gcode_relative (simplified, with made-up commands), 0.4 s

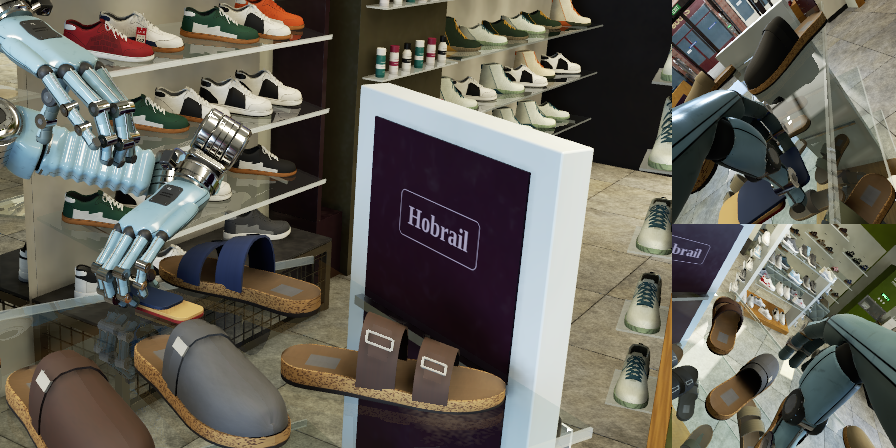R 505 -25 1388, 0 0 -100, 100 0 0, 108, tips 16 23 126, 25 155 127, 7 155 127, -11 156 122, -28 156 103. L 452 108 1147, 0 1 -100, 0 100 1, 48, tips 16 -57 128, 24 -121 127, 6 -121 127, -11 -120 123, -28 -119 106. Camera 1387 -826 1692, -52 79 -32, 83 56 5

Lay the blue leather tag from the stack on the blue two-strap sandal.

T2 G91 G1 X-12.5 Y3.0 Z26.7 A-0.4 B-0.1 C4.5 S32.1
T2 M100 (index) 0.8 1.9 0.3
T2 M100 (middle) 0.0 1.0 -0.5
T2 M100 (little) -0.1 1.3 0.0
